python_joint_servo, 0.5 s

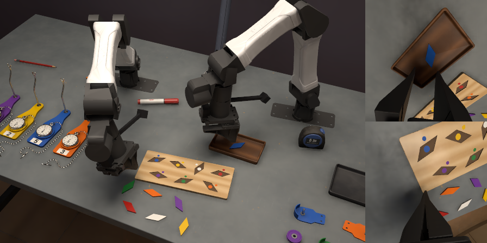R joints 17 39 71 63 75 24, 449 -118 44, 4 28 -96, 11 95 28, 0. L joints 48 11 109 58 92 -18, 261 109 49, 4 0 -100, 91 41 4, 38. Camera 1124 228 913, -69 -22 -69, -29 96 -1
right.servo_j([0.294, 0.682, 1.243, 1.097, 1.309, 0.421])
right.gripper.move(0.000)
left.servo_j([0.830, 0.189, 1.905, 1.019, 1.604, -0.315])
left.gripper.move(0.038)

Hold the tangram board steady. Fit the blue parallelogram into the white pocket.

right.servo_j([0.295, 0.682, 1.250, 1.085, 1.309, 0.428])
left.servo_j([0.830, 0.189, 1.912, 1.000, 1.606, -0.329])
left.gripper.move(0.035)
